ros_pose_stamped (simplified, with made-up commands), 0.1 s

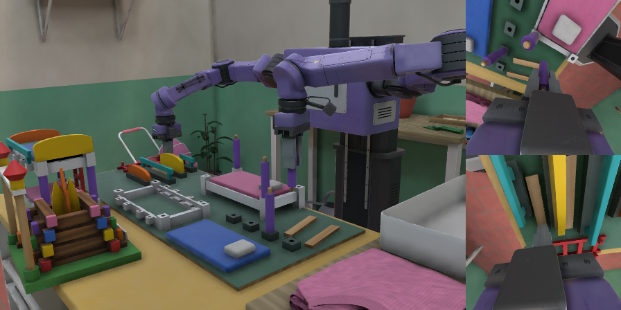R 416 -459 48, 0 0 -100, 100 3 0, 0. L 421 175 156, 1 0 -100, -94 -33 -1, 20. Base. Camera 1152 918 440, -58 -78 -25, -80 60 -3
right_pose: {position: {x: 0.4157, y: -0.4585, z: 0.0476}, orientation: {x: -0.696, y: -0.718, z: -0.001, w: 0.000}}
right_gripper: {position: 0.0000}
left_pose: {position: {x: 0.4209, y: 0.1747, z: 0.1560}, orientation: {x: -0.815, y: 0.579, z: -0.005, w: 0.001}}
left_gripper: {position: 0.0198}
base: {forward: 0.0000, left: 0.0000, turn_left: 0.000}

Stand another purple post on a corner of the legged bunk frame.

right_pose: {position: {x: 0.4159, y: -0.4590, z: 0.0473}, orientation: {x: -0.697, y: -0.717, z: -0.002, w: 0.000}}
left_pose: {position: {x: 0.3653, y: 0.1416, z: 0.1588}, orientation: {x: -0.862, y: 0.508, z: 0.000, w: -0.002}}
left_gripper: {position: 0.0004}
base: {forward: -0.0001, left: 0.0000, turn_left: 0.000}
